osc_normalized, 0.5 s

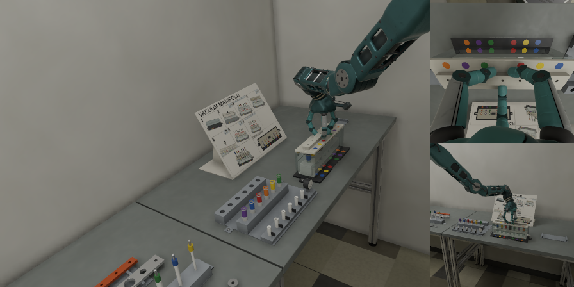R 561 -147 128, 0 1 -100, 12 99 1, 29, tips 0 -21 151, 18 10 150, -24 14 152. Base. Camera -324 682 674, 84 -36 -41, -45 -88 -15

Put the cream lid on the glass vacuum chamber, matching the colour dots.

[-0.001, -0.001, -0.042, -0.008, -0.008, -0.014, 0.80, 0.000, 0.000, 0.000, 0.000, 0.000, 0.000, 0.000, 0.000, 0.000, 0.000, 0.000, 0.000]
